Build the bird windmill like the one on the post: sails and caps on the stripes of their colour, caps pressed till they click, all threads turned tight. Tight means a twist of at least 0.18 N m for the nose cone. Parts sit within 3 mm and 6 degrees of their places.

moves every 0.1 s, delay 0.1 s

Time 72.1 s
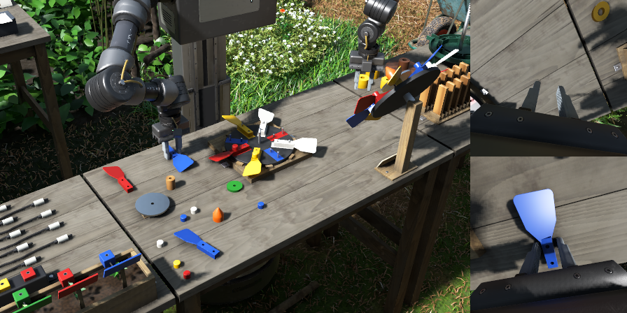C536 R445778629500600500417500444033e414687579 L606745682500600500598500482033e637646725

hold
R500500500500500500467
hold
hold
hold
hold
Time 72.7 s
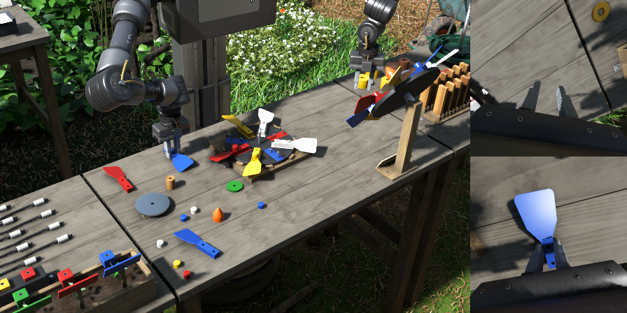C536 R445778629500600500417500444019e414687579 L606745682500600500598500482033e637646725

hold
R500498500
R500497500
R500492500
R501484500
R505476499
R512471498
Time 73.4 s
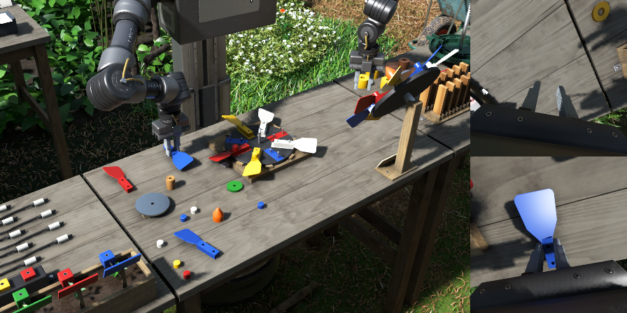C536 R446774629500600500417500444019e416684578 L606745682500600500598500482033e637646725

R521470497e549471489
R531470496
R541472494
R548475494
R553479493
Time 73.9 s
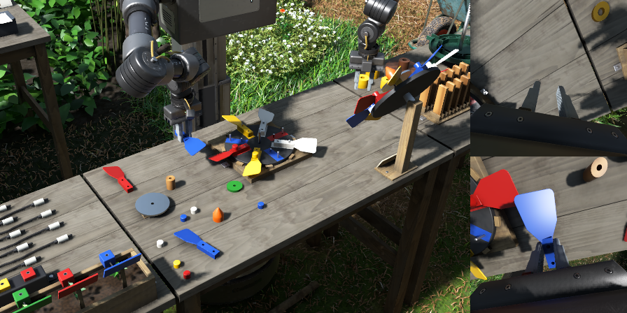C536 R458759628500600500417500444019e439669573 L606745682500600500598500482033e637646725

R556483493
R557488492
R558493492e534483510
R559496492e533488511
R560498493500499499500
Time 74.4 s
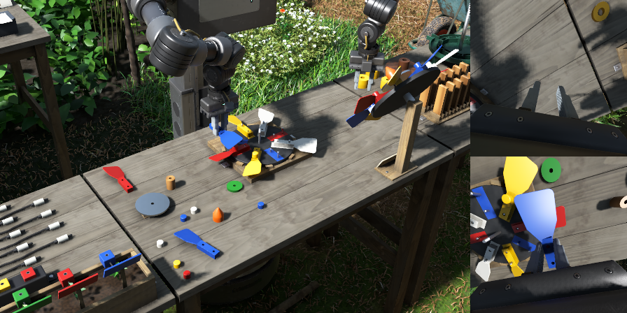C536 R487751624500600500417500444019e460657576 L606745682500600500598500482033e637646725

R559499493
R558500492
R554502492
R547506494
R536511495
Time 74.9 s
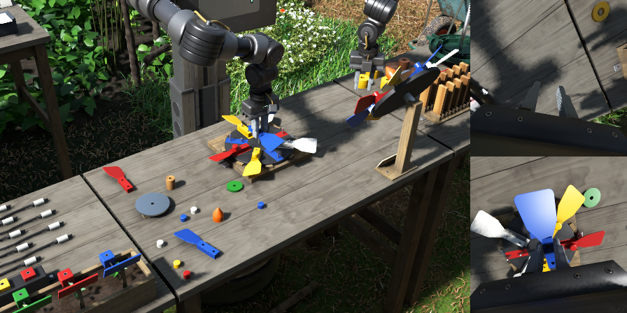C536 R518751620500600501417500444019e477655584 L606745682500600500598500482033e637647725

R525515496
R514517497
R505518498
R501515499
R500510499
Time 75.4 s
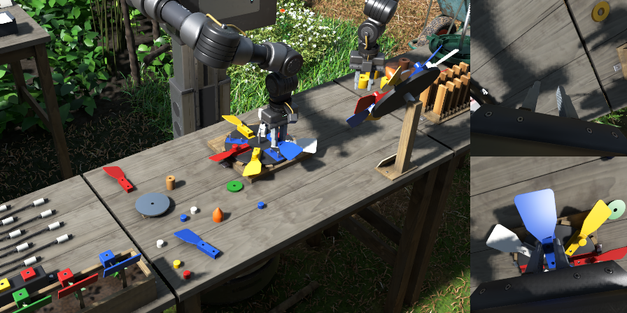C536 R530759618500600500417500444019e484661590 L606745682500600500598500482033e637647725

R499505500
R499502500
hold
hold
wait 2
R500501499500499500500
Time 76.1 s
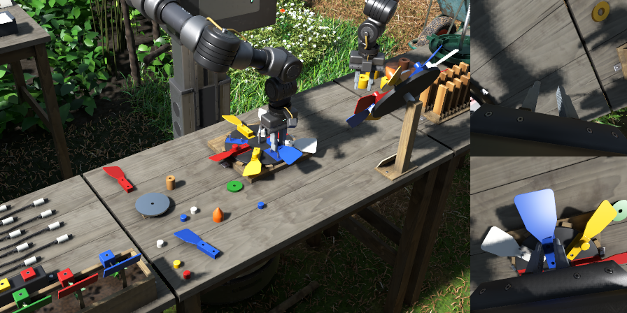C536 R530762618500600500417500444019e484663590 L606745682500600500598500482033e637647725

R500502499
R500504499
R500504500
R500505500
R499506500
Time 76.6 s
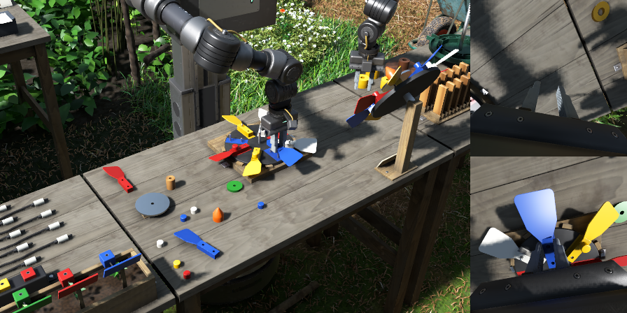C536 R530763617500600500418500443019e484664590 L606745682500600500598500482033e637647725

R499508500
R500509500
R500509500
R500508500
R500507500e503501503
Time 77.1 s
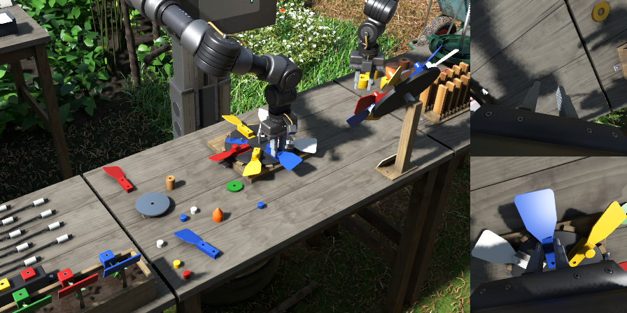C536 R530767617500600500418500443019e484667591 L606745682500600500598500482033e637647725

R500506500e503501503
R500504500
R500503500
hold
hold
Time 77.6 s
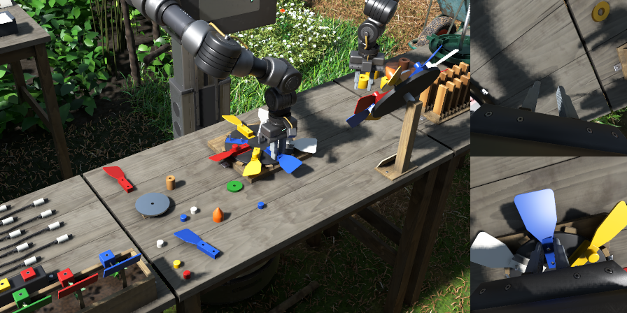C536 R530770617500600500418500443019e485668592 L606745682500600500598500482033e637646725

R500500500500500500514
hold
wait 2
R499499500 L499500499
R499496500 L497500496499500500500
R500492500 L493501491
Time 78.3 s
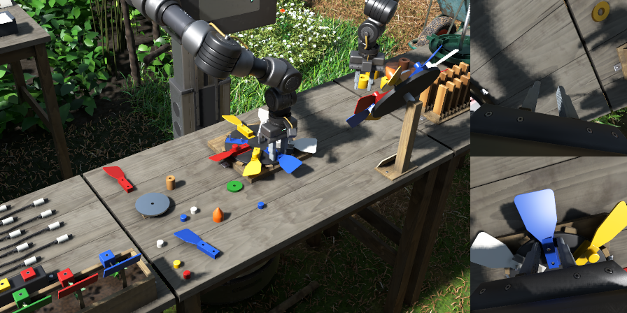C536 R530770617500600500418500443033e485668592 L606745682500600500598500482033e637646725

R500485500 L486502482498501500500
R499479499 L479504473497502501500
R497474496 L472505465495502501500
R495472491499499500500 L467506458494503501500
R491476482 L464507454494503501500e488505446
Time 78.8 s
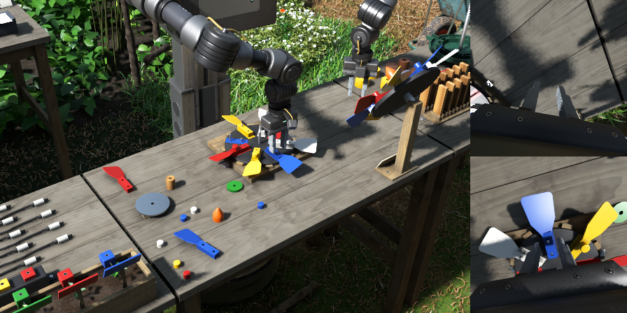C536 R530761617500600500418500443033e484662590 L598747671499600495598500480033e636648712

R486482474499498499500 L463507451494503501500
R480491462498497498500 L462506451494503502500
R475498453497496498500 L461506451494503502500
R472503448497496498500 L462506451494503502500
R472505446497496497500 L462507452494503502500e475509457
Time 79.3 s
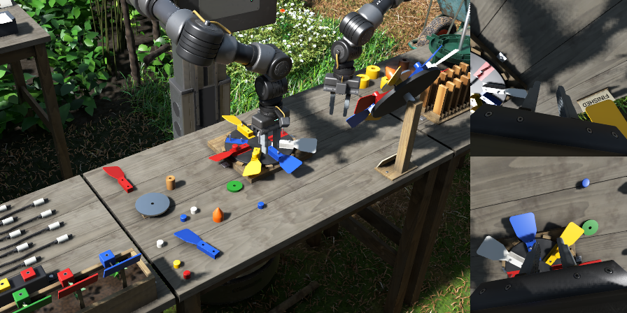C536 R521753601503600497421500439033e472654581 L578751646496599485597500474033e627652685

R471506445496496497500 L462507452493503502500
R471506445496496497500 L463507452493503501500
R471507445497496497500e463497489 L462506452493503502500
R471506445497495497500 L463506452494503502500
R471506445497495497500 L463506452494503502500
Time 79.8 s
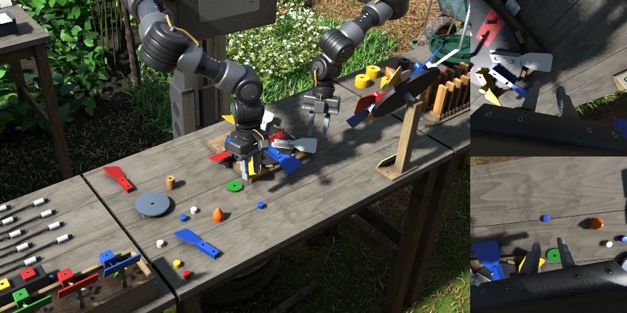C536 R506757572508599491425500433033e450653573 L558754620492596475595500469033e613659664

R472506446496496497500 L463506452494504502500
R472507446496496497500 L462506453493503502500e466511474
R472506446497496497500e473512498 L463506453493503502500e465510476
R472506446497496497500 L463507452494503502500
R472507448497496497500 L463506451494503502500
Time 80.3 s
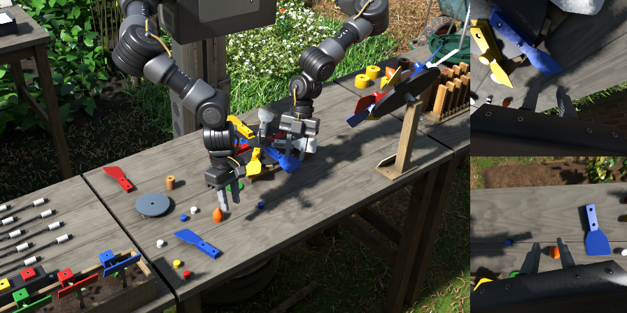C536 R492760544514598487431500428033e435656571 L538758596487593465593500464033e595665649

R476509454497496497500 L463507453494503503500
R480512462497497498500 L465507454493503503500
R487512474498498498500 L470509461494503502500
R492511483 L476511468495502501500
R496509491499499500500 L484512478497501501500
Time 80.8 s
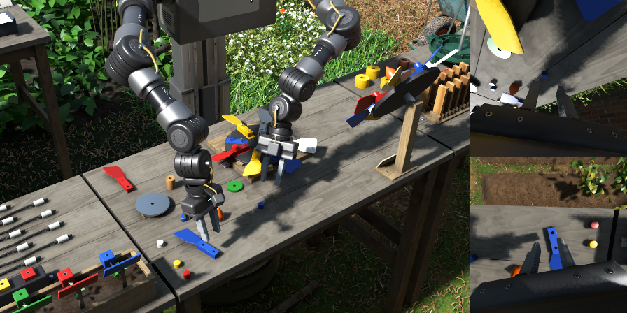C536 R480765522520597484436500424033e431663571 L519762572480588457591500459033e573672640

R499507497 L490511485498501501500
L496510493
L499507497
L501504500499500500500
hold
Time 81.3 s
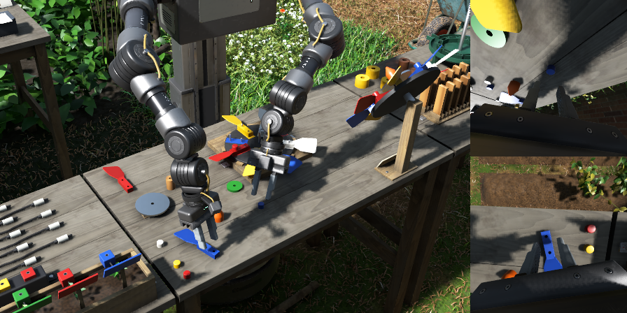C536 R479769519520597484436500423033e433666572 L514767564479587455590500457033e563677639

hold
hold
R500501501
R500502502 L500502501
R499504503500501500500 L500504502
R499506503 L500507503
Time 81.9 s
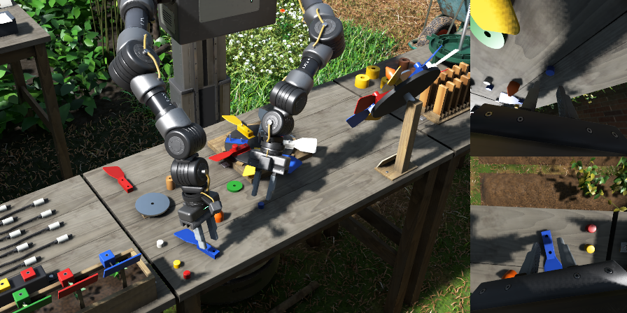C536 R479769520520597483436500423033e433666572 L514768564479586455590500457033e564678639

R499509503 L501509503
R500512503 L501512502
R500513502 L501514501
R500513501 L500514500
R500511500 L500510500
